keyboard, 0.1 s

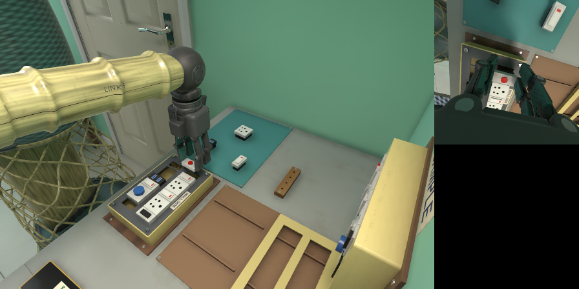R -75 445 492, 0 100 0, 79 0 -61, 43. Camera 1321, -2 64 77, 100 4 0

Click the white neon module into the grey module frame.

> f2 x10
